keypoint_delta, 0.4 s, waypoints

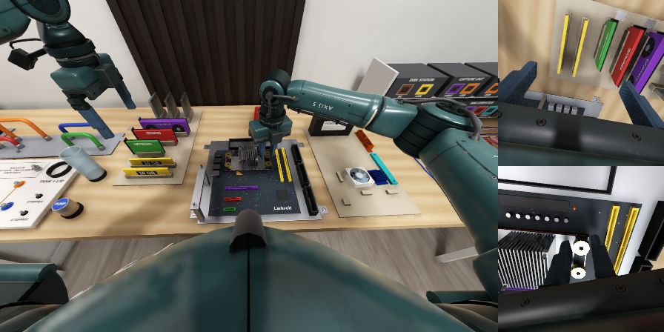R 58 381 375, 0 100 1, 94 0 35, 26. L -318 235 354, 0 100 0, -3 0 100, 110. Base. Head 0 50. Camera 427, 0 77 64, 100 0 0

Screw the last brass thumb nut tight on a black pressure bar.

R500500500527500474473500527 L500500500 B500500500
